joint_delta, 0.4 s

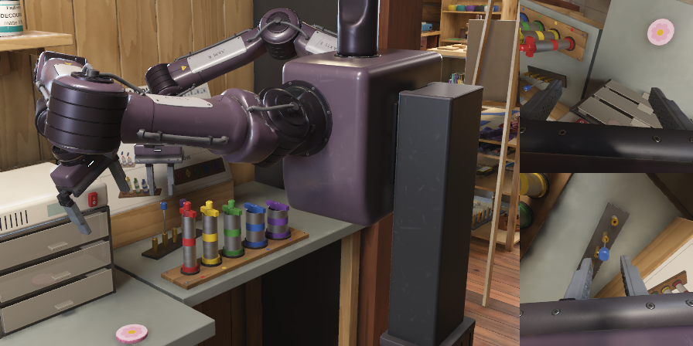R joints 113 -6 -136 61 -55 42 -148, 597 -12 156, 0 0 -100, 77 63 0, 34. L joints 141 75 -133 113 -75 32 137, 425 290 239, 2 -41 -91, -13 90 -41, 110. Torso joints 808. Base. Camera -532 1008 654, 60 -75 -29, -78 -63 -1

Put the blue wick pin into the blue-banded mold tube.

R491505501507507484506500 L499499500498501501499500 B500500500
